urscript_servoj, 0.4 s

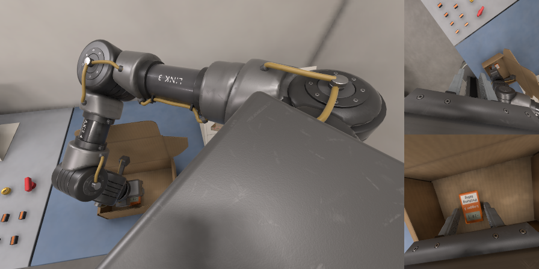R joints 82 -7 -126 101 -68 -20 61, 401 -52 852, 15 -14 -98, -67 -74 0, 55. L joints 128 20 -115 106 -70 31 -6, 499 161 1213, 0 0 -100, 1 -100 0, 34. Torso joints 844. Base. Head -52 57. Camera 94 -55 1526, 34 -42 -84, -78 -62 0
servoj([1.4336, -0.1145, -2.1917, 1.7639, -1.1831, -0.3486, 1.0676]) # right
rq_move(127) # right
servoj([2.2308, 0.3518, -2.0130, 1.8524, -1.2141, 0.5353, -0.1066]) # left
rq_move(175) # left
set_torso([0.844])
set_base([0.000, 0.000, 0.0000])
set_head([-0.8994, 1.0007])

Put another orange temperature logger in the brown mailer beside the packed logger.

servoj([1.6820, -0.1046, -2.0882, 2.0668, -1.2402, -0.1120, 1.3317]) # right
servoj([2.2284, 0.3513, -2.0137, 1.8525, -1.2130, 0.5329, -0.1059]) # left
set_torso([0.845])
set_base([0.000, 0.000, 0.0001])
